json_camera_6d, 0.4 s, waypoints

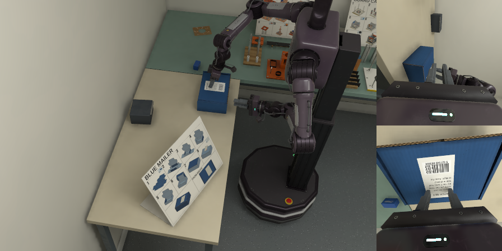R 130 -243 2134, -24 61 76, -15 75 -65, 44. L 253 -121 1977, -92 -19 35, -13 -69 -72, 14. Base. Camera 2382, 0 -65 -76
{"right": {"position": [0.130, -0.243, 2.134], "rotation": [0.959, 0.267, 0.089, -0.148, 0.747, -0.648], "gripper": 0.044}, "left": {"position": [0.253, -0.121, 1.977], "rotation": [-0.375, 0.703, -0.605, -0.130, -0.686, -0.716], "gripper": 0.014}, "base": [0.000, 0.000, 0.000]}

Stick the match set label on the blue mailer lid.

{"right": {"position": [0.146, -0.233, 2.144], "rotation": [0.960, 0.265, 0.089, -0.147, 0.748, -0.648], "gripper": 0.044}, "left": {"position": [0.254, -0.121, 1.977], "rotation": [-0.375, 0.702, -0.605, -0.130, -0.686, -0.715], "gripper": 0.014}, "base": [0.000, 0.000, 0.000]}
